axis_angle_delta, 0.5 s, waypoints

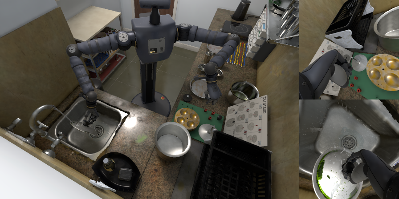R 413 -605 44, 63 -62 -47, -29 37 -88, 31, tips 14 27 124, 24 71 125, 6 75 125, -10 43 56, -22 42 51. L 585 208 244, 1 0 -100, -100 -9 0, 0, tips 21 -44 80, 17 -47 124, 6 -44 75, -10 -40 66, -22 -39 60. Base. Camera 1012 -303 1028, -56 16 -81, 26 96 1

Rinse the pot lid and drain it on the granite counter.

right position: 0.9 0.7 0.0; rotation: 0.64 -0.63 -0.44 7.7; gripper: 1.6; thumb: 0.4 2.8 -1.0; index: -0.2 -1.6 -0.4; middle: 0.0 -1.3 -0.4; ring: 0.0 0.0 0.0; little: 0.0 0.0 0.0
left position: 0.0 0.0 0.0; thumb: 0.0 0.0 0.0; index: 0.0 -0.1 0.1; middle: 0.0 0.0 -0.1; ring: 0.0 0.0 0.0; little: 0.0 0.0 0.0
base: 0.0 0.0 0.0
